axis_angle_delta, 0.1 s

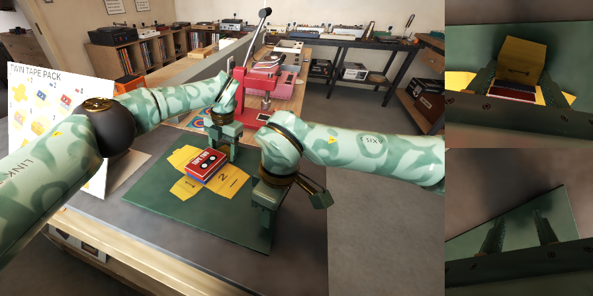R 459 -45 35, 1 -6 -100, -91 42 -4, 45. L 660 105 23, -1 0 -100, -43 -90 1, 69. Base. Camera 194 16 424, 76 15 -63, 19 -98 0

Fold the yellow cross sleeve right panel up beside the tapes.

right position: 0.0 0.0 0.0
left position: -0.3 0.1 0.0; rotation: 0.00 0.01 1.00 7.6; gripper: 6.7
base: 0.0 0.0 0.0
